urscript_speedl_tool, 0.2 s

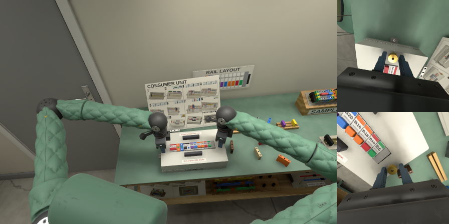R 187 902 598, 0 100 0, 40 0 92, 35. L -114 902 585, 0 100 0, -1 0 100, 34. Camera 992, -7 73 68, 100 10 0

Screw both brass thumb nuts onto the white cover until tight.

speedl(in_tool([0.006, -0.002, -0.012, 0.01, 0.00, -1.37]), a=5) # right
rq_move(175) # right
speedl(in_tool([-0.002, -0.006, -0.011, 0.00, 0.00, -1.39]), a=5) # left
rq_move(176) # left
